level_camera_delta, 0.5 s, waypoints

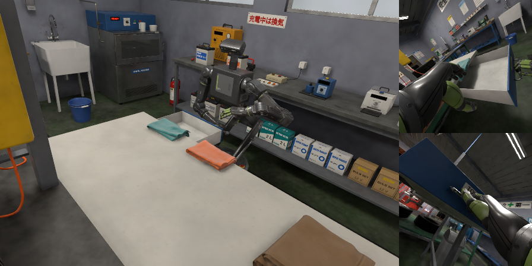R 94 906 1690, -72 36 -60, -27 -93 -23, 0, tips 64 96 79, 23 79 105, 5 80 110, -13 77 105, -31 65 89. L 236 662 1431, -44 88 20, 87 47 -15, 80, tips 15 1 124, 21 -93 125, 4 -94 125, -13 -95 122, -28 -96 107. Base. Camera 1549, 4 47 88, 100 -8 0

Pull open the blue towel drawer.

R500484501499501500500t501499501i501501501m500503501r499502500l499507503 L500500500500500500499t500500500i500500500m500500500r500500500l500500500 B500500500
